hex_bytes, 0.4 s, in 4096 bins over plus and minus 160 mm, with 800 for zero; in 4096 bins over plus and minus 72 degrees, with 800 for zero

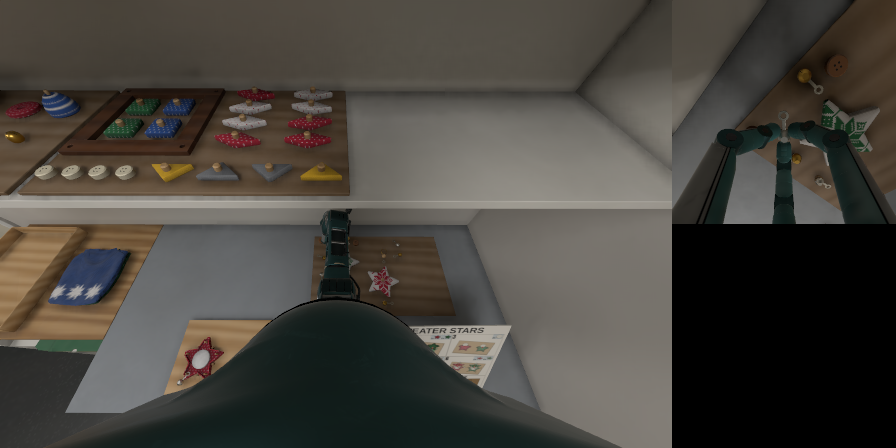R -14 821 483, 0 100 -1, 25 -1 -97, 12, tips 0 -14 152, 12 7 152, -13 8 152. Base. Camera 878, 0 83 56, 100 0 0

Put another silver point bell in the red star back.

3AA9636F57B882D6C4FFF8007F180D81B8148157F280780D800800800
